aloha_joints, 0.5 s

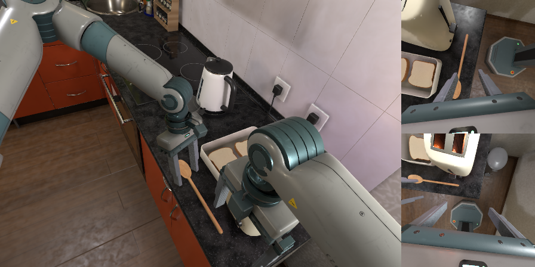R joints 106 11 -85 99 -73 95 -91, 520 48 1101, 0 0 -100, 0 -100 0, 128. L joints -50 127 40 117 114 -53 -24, 532 284 977, 4 -26 -96, -94 -34 5, 63. Torso joints 687. Camera 323 -48 1570, 40 56 -72, 86 -49 10
[-0.873, 2.211, 0.696, 2.045, 1.985, -0.927, -0.419, 0.49, 1.850, 0.188, -1.487, 1.721, -1.281, 1.661, -1.584, 1.00, 0.687]

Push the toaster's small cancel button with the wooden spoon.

[-1.043, 2.309, 0.780, 1.912, 2.073, -0.853, -0.830, 0.47, 1.850, 0.187, -1.487, 1.722, -1.280, 1.661, -1.581, 1.00, 0.687]
